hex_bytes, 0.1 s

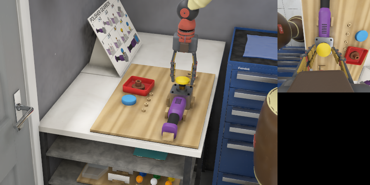R 194 813 1631, 0 100 0, -98 0 17, 60. Base. Camera 943, 1 48 88, 100 -2 0

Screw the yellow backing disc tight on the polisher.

800800800800800800AF8800800800
